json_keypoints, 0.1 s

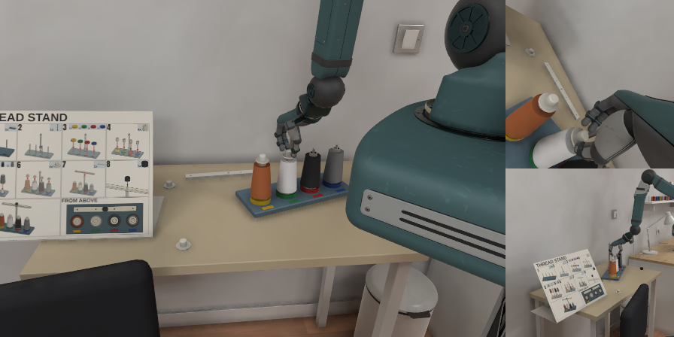R 476 -263 937, 5 -18 -98, 91 -40 12, 25, tips 15 27 124, 24 67 125, 6 67 126. Base. Camera 22 497 1309, 54 -72 -44, -79 -61 3
{"arm": {"points": [470.1, -241.1, 1055.3, 455.2, -253.8, 934.7, 496.4, -271.8, 940.1], "thumb": [14.6, 26.7, 124.0], "index": [24.2, 67.0, 125.1], "middle": [6.5, 67.1, 125.6]}, "base": [0.0, 0.0, 0.000]}

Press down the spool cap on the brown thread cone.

{"arm": {"points": [474.1, -237.1, 1066.0, 458.5, -247.3, 945.3, 500.5, -265.8, 950.2], "thumb": [15.2, 25.8, 124.0], "index": [24.2, 68.1, 125.1], "middle": [6.5, 68.1, 125.1]}, "base": [0.0, 0.0, -0.001]}
